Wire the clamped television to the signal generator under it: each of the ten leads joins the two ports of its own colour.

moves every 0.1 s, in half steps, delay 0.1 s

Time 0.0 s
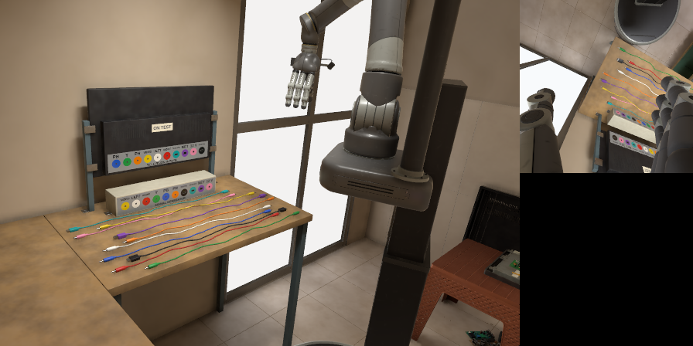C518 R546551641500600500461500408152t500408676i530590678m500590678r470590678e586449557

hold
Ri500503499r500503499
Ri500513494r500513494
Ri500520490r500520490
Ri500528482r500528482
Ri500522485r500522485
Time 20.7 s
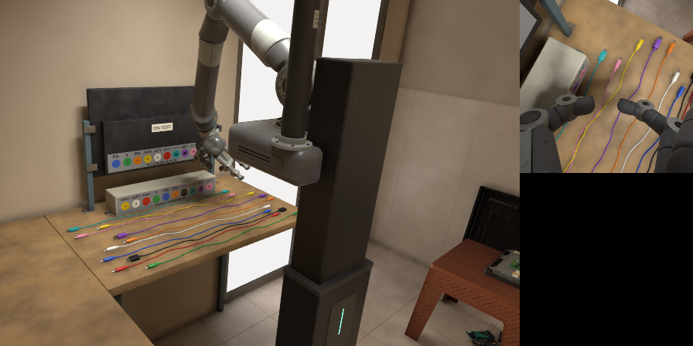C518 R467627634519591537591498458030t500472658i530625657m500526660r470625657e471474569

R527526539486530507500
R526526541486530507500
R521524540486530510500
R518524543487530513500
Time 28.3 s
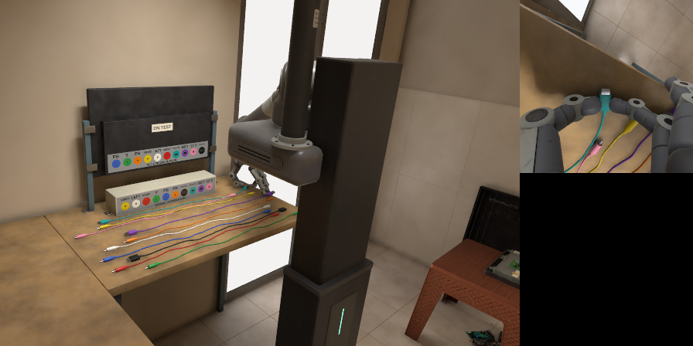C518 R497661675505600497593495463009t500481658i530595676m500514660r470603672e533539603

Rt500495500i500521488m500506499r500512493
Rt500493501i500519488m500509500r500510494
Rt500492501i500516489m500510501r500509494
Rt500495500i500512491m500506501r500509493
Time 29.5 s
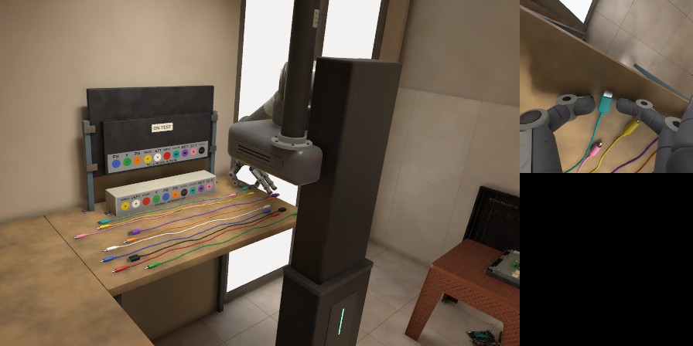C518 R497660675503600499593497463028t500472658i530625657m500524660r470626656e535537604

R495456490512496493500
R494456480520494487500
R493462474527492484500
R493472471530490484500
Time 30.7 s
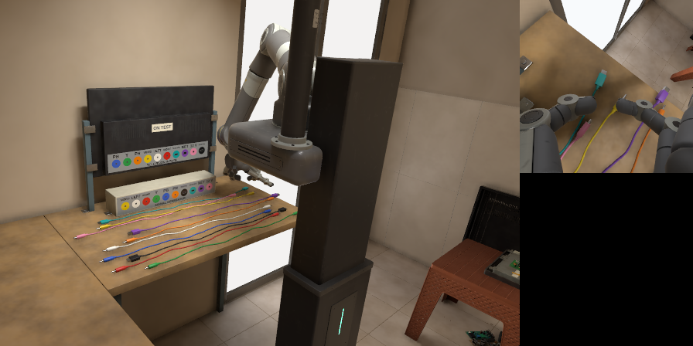C518 R495646662524580555596487477026t500474658i530625657m500524660r470625657e513501601

R492518502520494494500
R496512502509498497500
R499502502
hold
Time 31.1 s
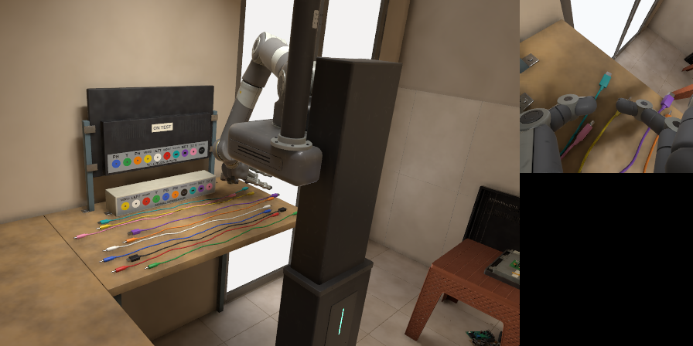C518 R493649661524570567597485480026t500474658i530625657m500524660r470625657e508508601

hold
R505510515501514498500
R507520529501530498500
R505524532500534500500
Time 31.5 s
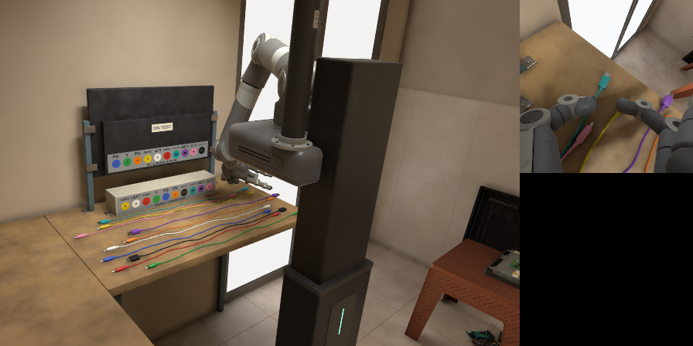C518 R494651663530570565595485473026t500474658i530625657m500524660r470625657e505512601

R505522529500532500500
R505522525500532500500
R505524522500530500500
R504526519500518500500
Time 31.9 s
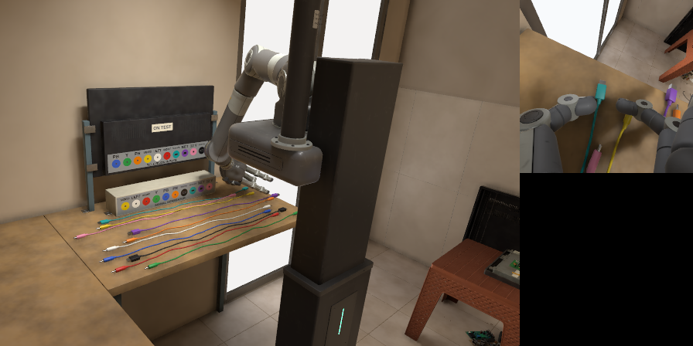C518 R495655669543570557587485452026t500474658i530625657m500524660r470625657e502520601

R503524517
R503514509
hold
hold
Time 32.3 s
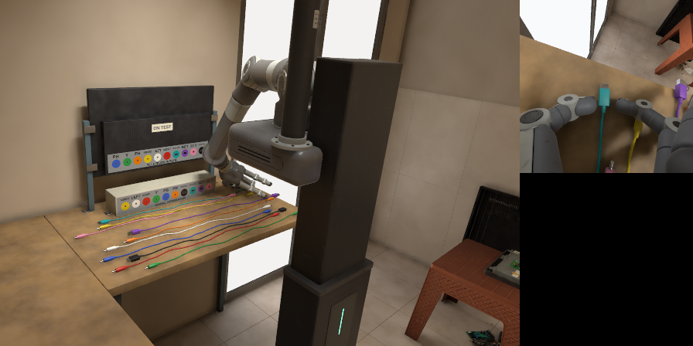C518 R496660672548570553582485445026t500474658i530625657m500524660r470625657e501527601

hold
R501504498t500504500m500496500
R501508498500498500500m500495500
R499508497t500504500m500495500
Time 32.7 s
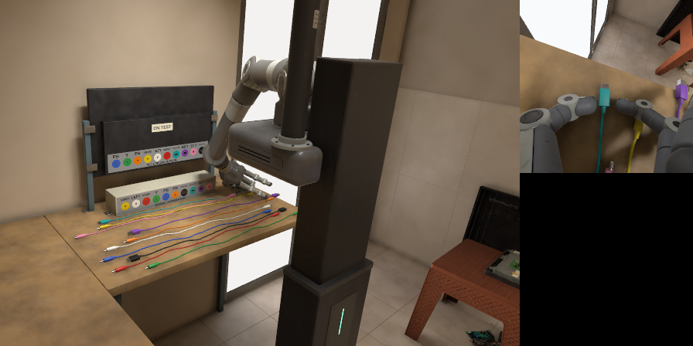C518 R496660672548570553583485445025t500475658i530625657m500523660r470625657e501528601

Rt500503500m500495500
Rt500503500m500495500
Rt500503500m500495500
R502506497t500503500m500495500
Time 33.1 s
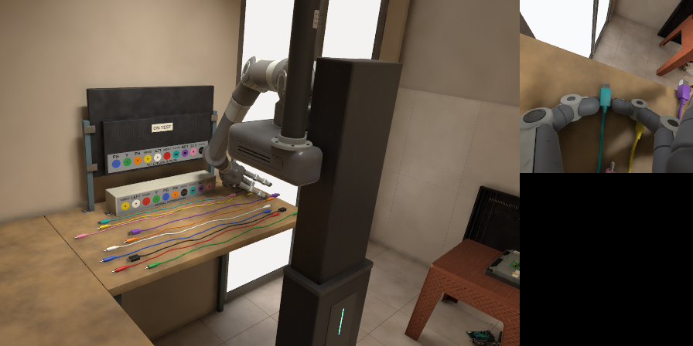C518 R496661672547570554583486446015t500478658i530625657m500517660r470625657e501528601

Rt500504500m500495500
Rt500500501m500499500
R502504497t500503499i500498501m500493497r500498502
R502500497t500504498i500497503m500492496r500495504
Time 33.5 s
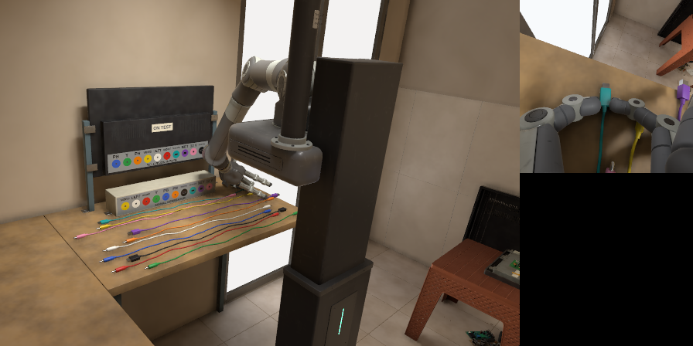C518 R496661672547570554583486446011t500480658i530625657m500514661r470625657e501528601

R501492498i500496503r500493506
R502484501t500505497i500494505m500491495r500493505
R502480501t500506497m500490495r500494504e508482505
R500486500t500507497i500493505m500490494r500495504
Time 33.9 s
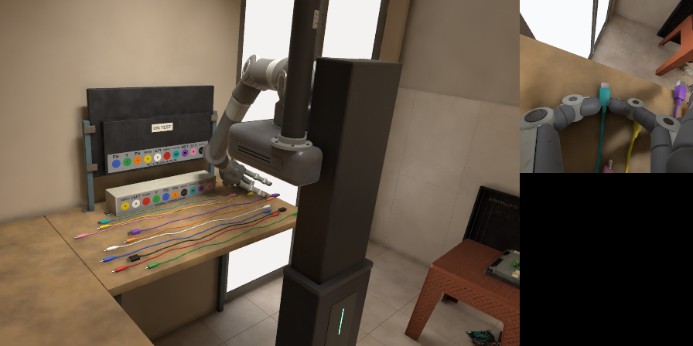C518 R496659672547570554583485446009t500480658i530620661m500513661r470619662e501526601

Ri500493505m500489494r500495504
Rt500508496i500492505m500488493r500495504
Ri500492505m500487493r500492505
R501496498t500509495i500492505r500493505
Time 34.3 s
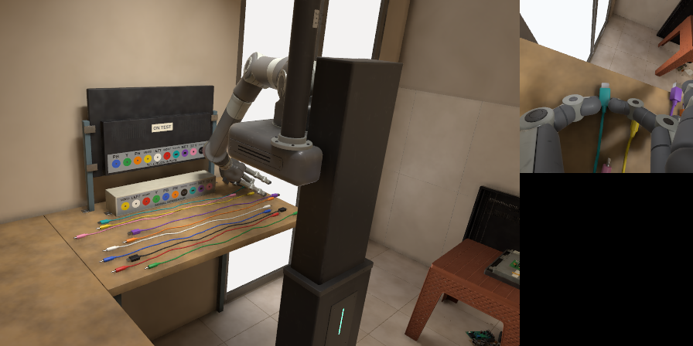C518 R496657672547570554583485446009t500480658i530612666m500513661r470613666e502524601

R502484494502496501500i500494504m500486492r500493504
R501472491502490501500i500494504m500485492r500494504
R500470486502480501500t500510495i500495503m500484491
R500476481501470503500t500510494i500495503m500484490r500495502
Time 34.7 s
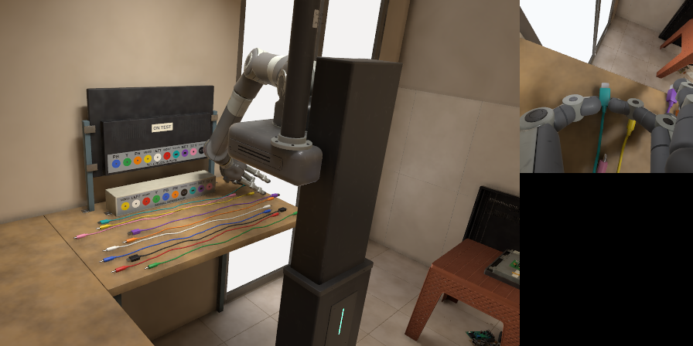C518 R496654671545570556585486449009t500480658i530604672m500513661r470604672e502520601

R496482476501466503500e525454502
R493484471501466503500t500511493i500497501m500482489
R487488468501466503500t500512493i500499500
R483488467501466503500i500501499m500481488r500502500
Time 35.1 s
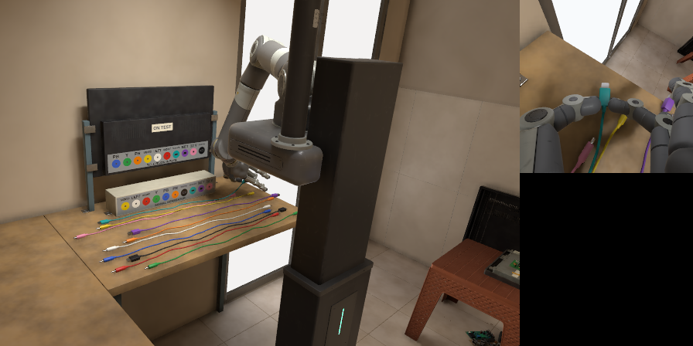C518 R495649666528570566595488472009t500480659i530599674m500513661r470599674e507509601

R479488462501466503500t500513492i500504498r500503499
R472490458501464503500i500505498m500480487r500504498
R465490455499464504500t500514492i500505498m500479487r500503498
R459492454499466504500i500503498m500478486r500503498
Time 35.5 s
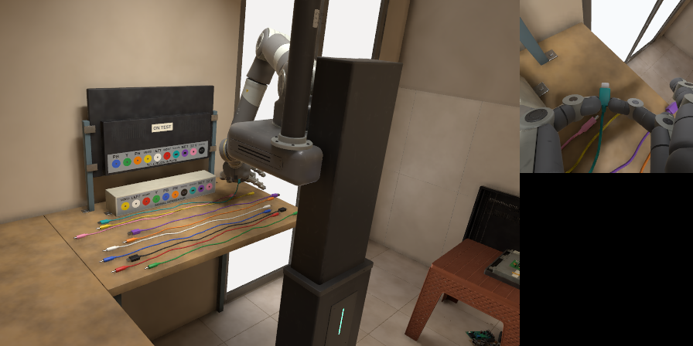C518 R489647658508570571599490498009t500480659i530602673m500513661r470602673e511504601

R452494449499466504500t500515491m500478485
R447494449499464504500e518496502
R444496447499464504500m500477484e513500502
R441500445498466503500t500516490m500476484r500499500e504504501
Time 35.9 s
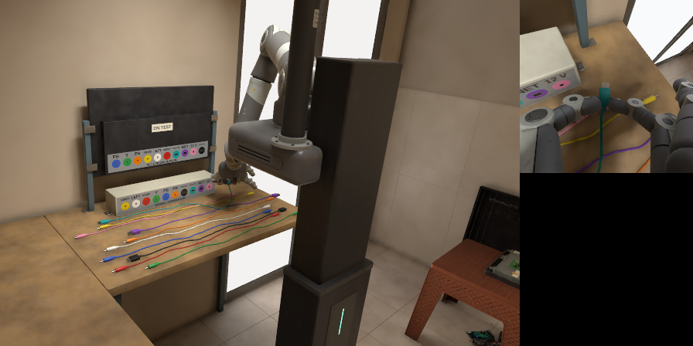C518 R478645647487570570597493525009t500480659i530604671m500512661r470605671e515501602

R437504442498466503500i500499501m500475483r500499501e503508502
R436510444498466503500e498512503
R439518451497464505500t500517489i500498501m500474482r500499501e493520503
R442524460497466505500
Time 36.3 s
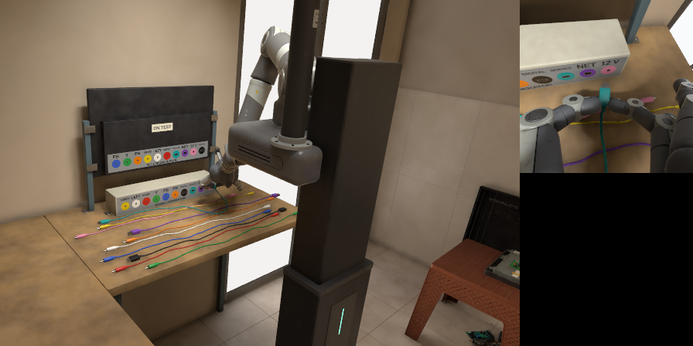C518 R464646634468571563587495549009t500480659i530604671m500512661r470604672e514503602

R452530483498474503500t500518488i500498501m500473481r500498501
R463530502498484503500
R481520504t500519488i500498501m500472480r500497501
R494506501499498502500
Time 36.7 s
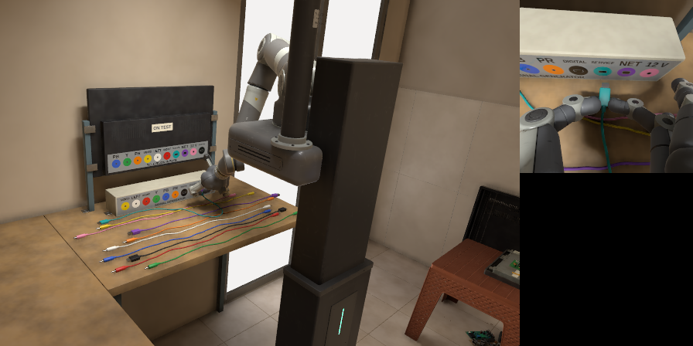C518 R452652629455571554575498566009t500480659i530602673m500512661r470603672e512509603

Rt500520487i500497502m500471479r500497501
Rt500517489i500494503m500475483r500494503
Rt500514491i500491504m500480487r500492504
Rt500512492i500509495m500482489r500508496
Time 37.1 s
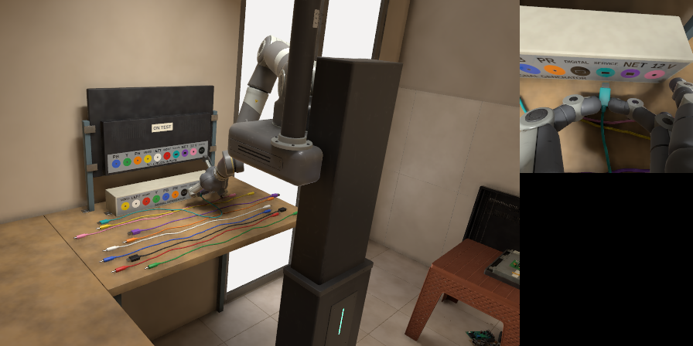C518 R452653629454571553575499566009t500480659i530599674m500512661r470599674e512510603

Ri500520488r500520488
hold
Ri500519486r500519486
Ri500514489r500513490
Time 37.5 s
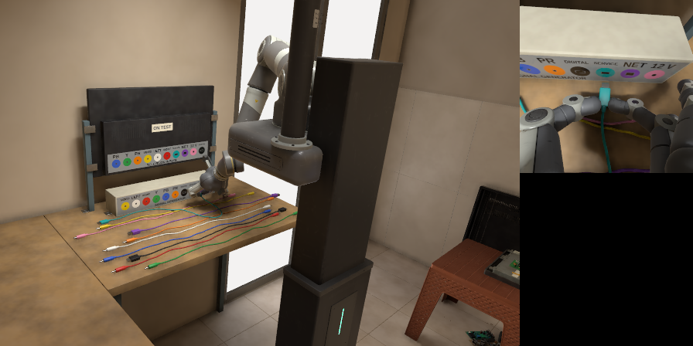C518 R452653629454571553575499566009t500480659i530612667m500512661r470612667e513510603

Rr500510492
hold
hold
hold
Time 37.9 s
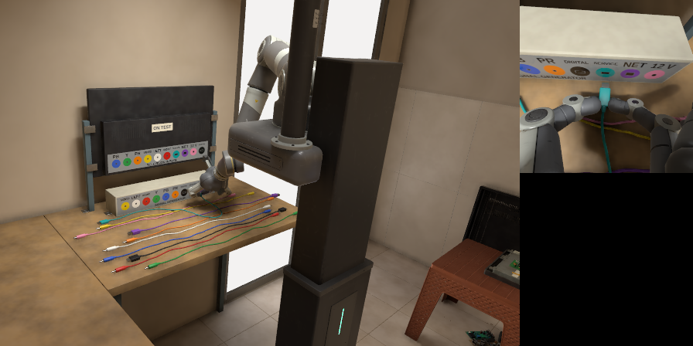C518 R452653629454571553575499566009t500480659i530626656m500512661r470625656e513510603

hold
R493498507499494502500
R487498516495492504500
R489498517496494502500
R491498513
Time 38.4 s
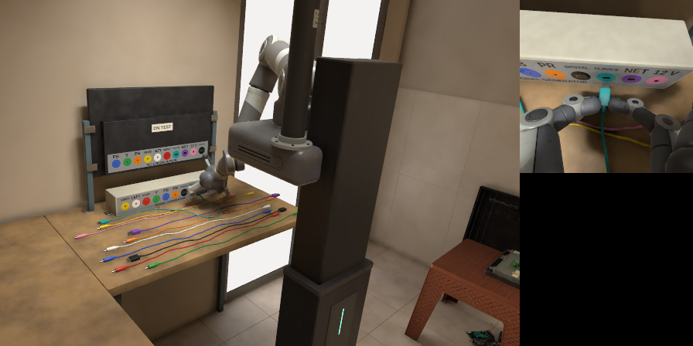C518 R450653631451571550572501569009t500480659i530626656m500512661r470626656e514510603

R490500508
R491500506
R494500506
R496498507
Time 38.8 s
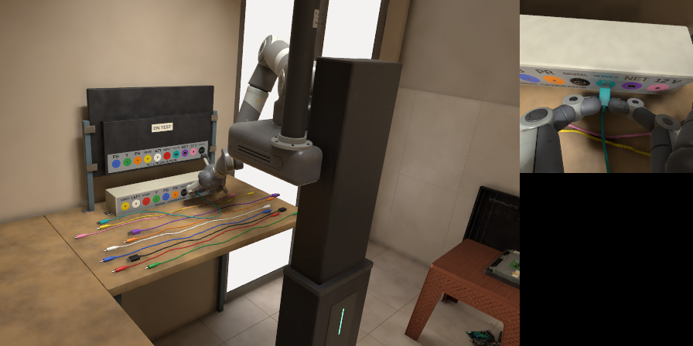C518 R448653633450571550572501570009t500480659i530626656m500512661r470626656e513510603

hold
hold
hold
R493500507503500499500
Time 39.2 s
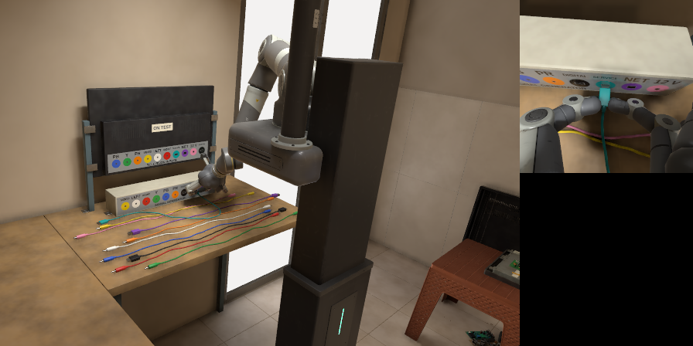C518 R448653633450571550572501570009t500480659i530626656m500512661r470626656e513510603

R490500512504500498500
R487498513499500502500
R491498511493500507500
R493500507497500505500
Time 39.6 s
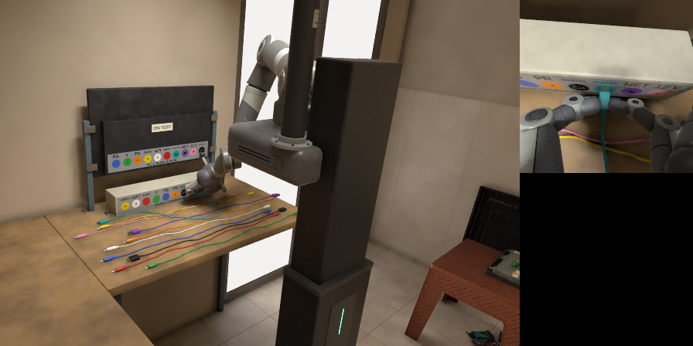C518 R447652635450571549572502570009t500480659i530627655m500513661r470626656e512510603

R496502507504500498500
Ri500498502
hold
R498498503i500496504
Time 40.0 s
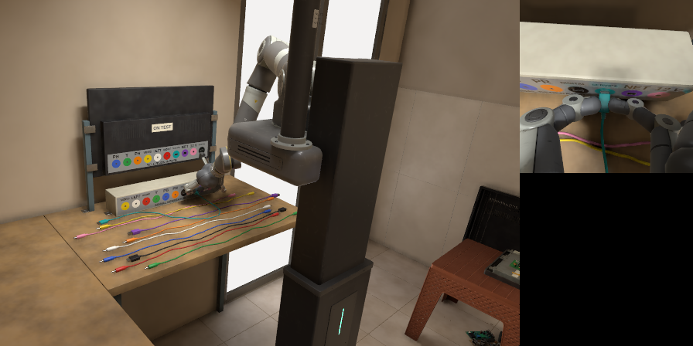C518 R446653635450571550572502569009t500480659i530628654m500512661r470626656e513510603

Ri500495504
Rt500509494i500498502m500486492
Rt500503498i500499501m500495497
Rt500499500i500501500m500501500
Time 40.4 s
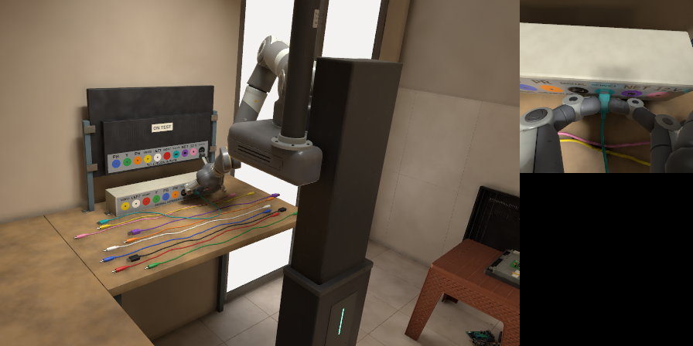C518 R446653635450571550572502569009t500480659i530627654m500512661r470626656e513510603

Rt500498500m500502500
Rt500496500m500504500
Rt500496500i500501499m500504500
Rt500498500
hold
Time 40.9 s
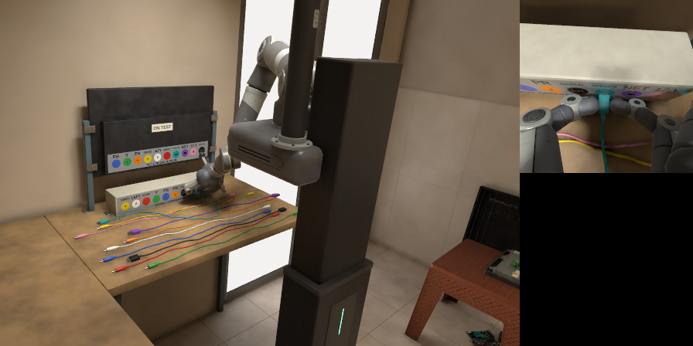C518 R446653636450570550573502569015t500477659i530628654m500515661r470626656e512510603

R500500500t500501500
Ri500499501
R502500497
R510504488506502502500i500498502
R517508478514506504500
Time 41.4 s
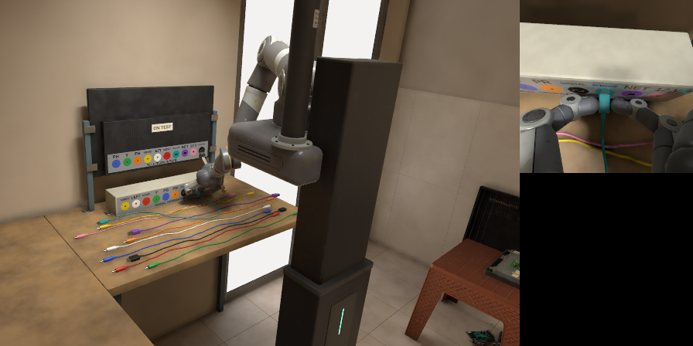C518 R446652635450570551572501569016t500477658i530629653m500517661r470626656e513510603

R519514474518508505500t500501500i500497502m500502500
R517516478516508505500i500498502r500499501
R509510487509504504500t500502500i500498502
R502504497m500500499
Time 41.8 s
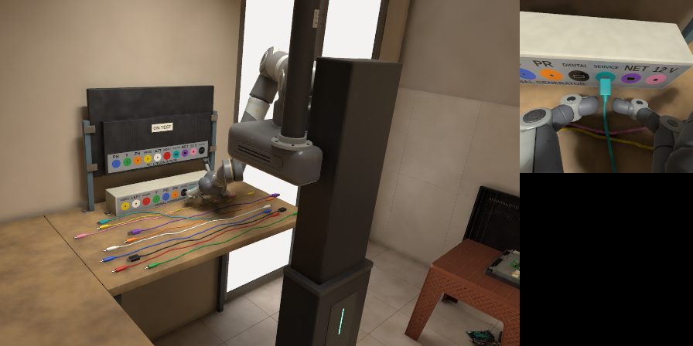C518 R450655630451562561576497565017t500478658i530626655m500518661r470625656e515519604

Re496500499
R500500500
hold
Rt500504499m500496500
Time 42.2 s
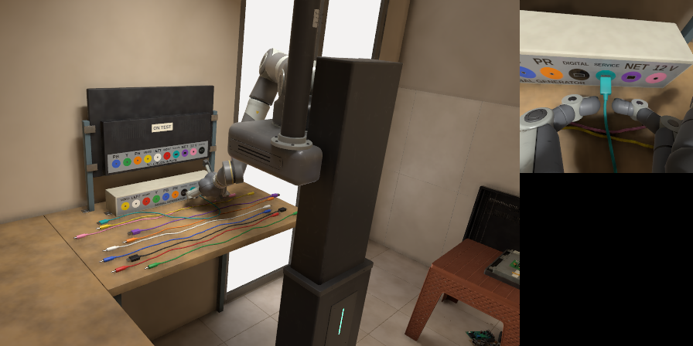C518 R450655630450561561576496565015t500479658i530625657m500518660r470625657e515520604

Rt500505499m500495500
hold
Rt500504500m500495500
Rt500504500m500495500
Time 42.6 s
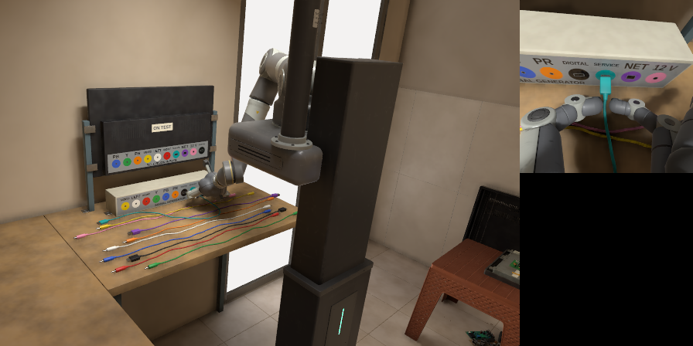C518 R450655630450561561576496565007t500483658i530625657m500513660r470625657e515520604

Rm500495500
Rt500504500m500495500
Rt500504500m500495500
Rt500505500m500494500
Rt500504497i500499501m500493496r500499501
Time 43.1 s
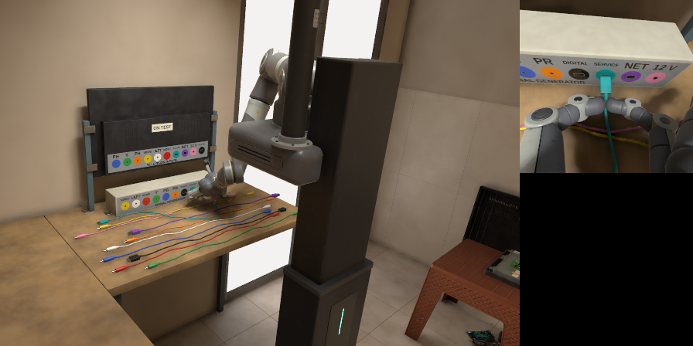C518 R450655630450561561576496565000t500487659i530625657m500509661r470625657e515520604

Rt500513491i500496504m500480486r500494505
Rt500520485i500493506m500469475r500493506
Rt500523484i500491507m500466472r500492506
R494500506t500522484i500490508m500467473r500492506
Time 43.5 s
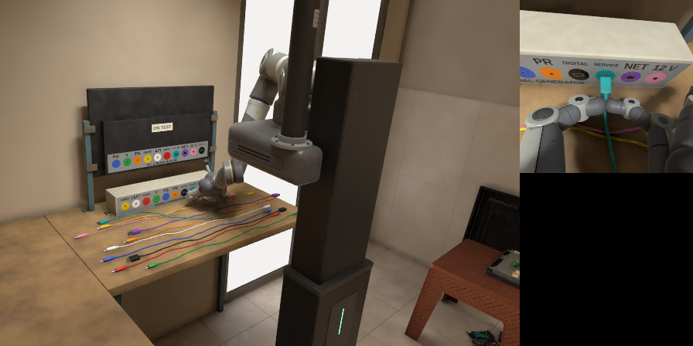C518 R450655631450561561576496565000t500488658i530619662m500507660r470620661e515520604

R489498510i500493505r500492506
R487496513i500496502r500492505
R485496516i500498501r500492505
R485498516i500496503r500492505
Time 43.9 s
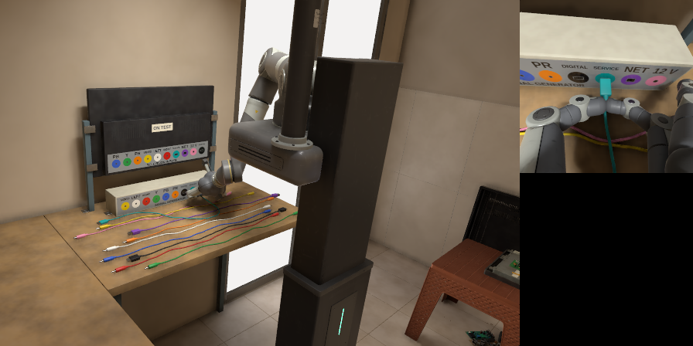C518 R449655632451562561576496565000t500489658i530609669m500507660r470612666e514520604

R484498518i500493504r500492505
R480498523i500495503r500492505
R478498526i500499500r500492505
Ri500498501m500467475r500492505
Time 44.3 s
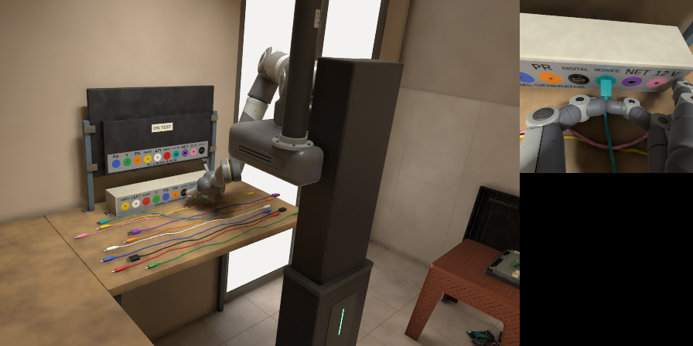C518 R449655632451562561576496565000t500489657i530603673m500507659r470609668e513519604

Rr500492505
Rt500521486i500496502r500492505
Rr500492505
R480498523t500520486m500468475
R490498512t500513491i500506497m500477484r500499501
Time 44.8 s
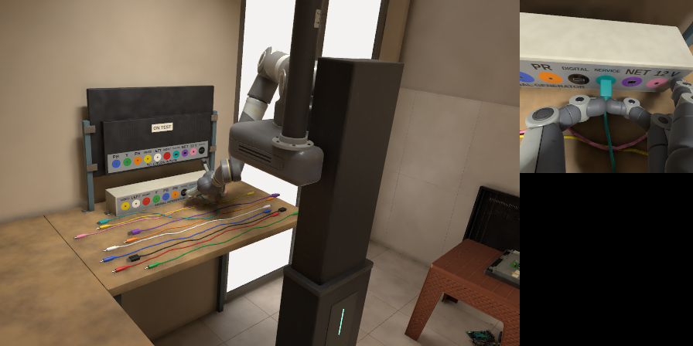C518 R449655632451562561576495565000t500489657i530600674m500507659r470608670e513519604

R499498504t500499498i500516490m500497496r500510493
R502498501t500490501i500520486m500512501r500515489
Rt500488501i500517487m500515501r500515488
R500488500t500488502i500512490m500516502r500512490
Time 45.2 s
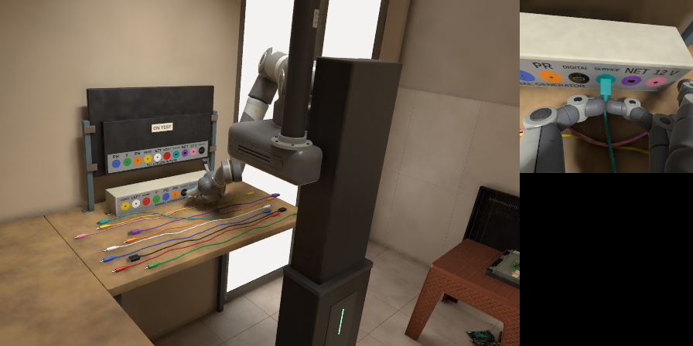C518 R449655631451562562576495565000t500486656i530613667m500509658r470614665e514520604

R505478492t500493501m500508501r500506495
R510470488t500497500m500501500
R512464486500502500500t500501500e504466498
R511466490500514500500
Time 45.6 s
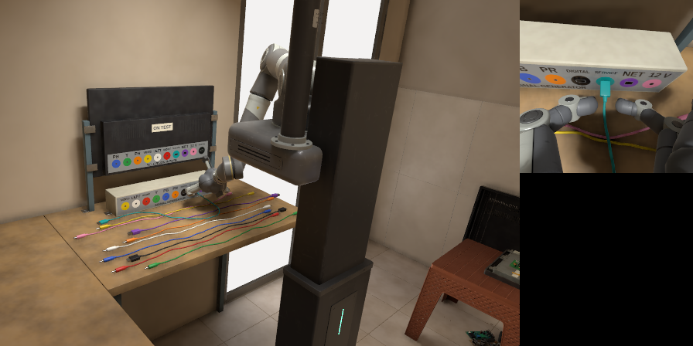C518 R450650630450561561576496565024t500476658i530624657m500523660r470625656e516516604

R510474495498526499500m500499500
R513480499499532497500
R512484503499534497500
R516488505499534497500
